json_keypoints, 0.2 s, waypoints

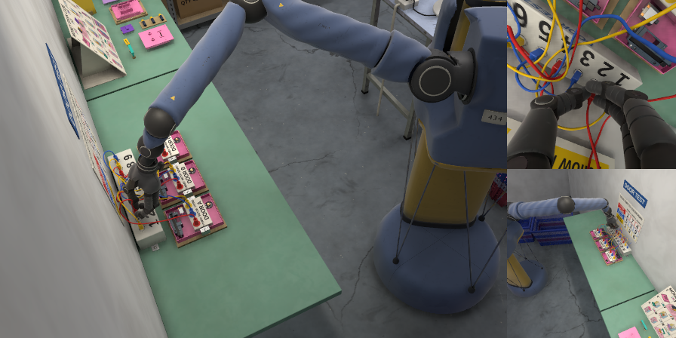R 406 -1114 110, 23 -33 -92, 50 85 -18, 0, tips 0 -12 175, 15 0 169, -15 13 177. Base. Camera 1211 -521 1375, -61 -15 -78, -14 99 -8
{"arm": {"points": [378.1, -1074.3, 219.9, 401.0, -1122.0, 111.8, 411.0, -1105.1, 108.2], "thumb": [0.0, -12.0, 174.5], "index": [15.2, -0.5, 168.7], "middle": [-15.2, 13.3, 176.5]}, "base": [0.0, 0.0, 0.000]}

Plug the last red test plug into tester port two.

{"arm": {"points": [378.0, -1075.2, 210.2, 400.9, -1122.0, 101.7, 411.0, -1105.1, 98.3], "thumb": [0.0, 1.8, 167.7], "index": [15.2, -3.7, 166.8], "middle": [-15.2, -4.0, 169.0]}}
